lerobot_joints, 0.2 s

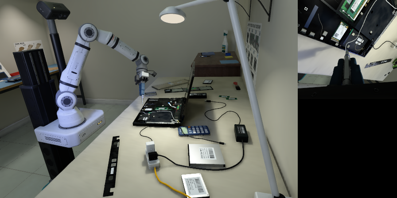R joints -48 23 107 -34 75 14, 439 237 114, 18 -60 -78, 72 -47 52, 11. Torso joints 325. Base. Camera 962 -798 505, -39 85 -35, 92 39 -9
{"j1.pos": -47.5, "j2.pos": 23.3, "j3.pos": 106.7, "j4.pos": -33.7, "j5.pos": 74.9, "j6.pos": 13.7, "grip.pos": 10, "t1.pos": 324.6, "forward.pos": 0.0, "left.pos": 0.0, "turn_left.pos": 0.0}

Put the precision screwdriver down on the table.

{"j1.pos": -53.5, "j2.pos": 25.7, "j3.pos": 109.1, "j4.pos": -42.2, "j5.pos": 78.8, "j6.pos": 11.4, "grip.pos": 0, "t1.pos": 324.6, "forward.pos": 0.1, "left.pos": 0.0, "turn_left.pos": 0.0}
